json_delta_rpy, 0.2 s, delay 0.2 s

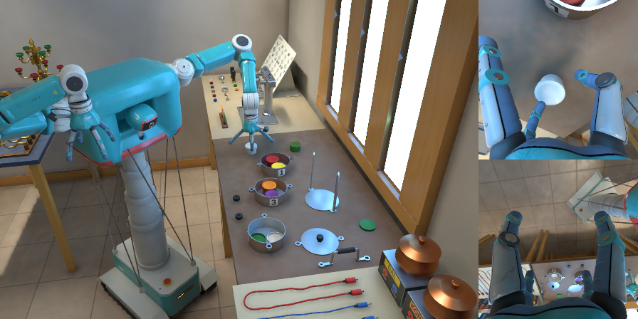R 313 -301 1162, 0 0 -100, 0 100 0, 126, tips 0 -73 123, 72 0 123, 0 72 123, -72 0 123. L 298 433 837, 1 1 -100, 69 -72 0, 67, tips 0 40 123, 96 0 109, 0 -40 123, -96 0 109. Base. Camera 1339 -745 1761, -58 61 -54, 74 68 -3

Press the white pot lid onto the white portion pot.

{"right": {"position": {"x": -0.7, "y": 0.0, "z": 0.2}}, "left": {"position": {"x": 0.9, "y": -1.1, "z": -11.7}}}
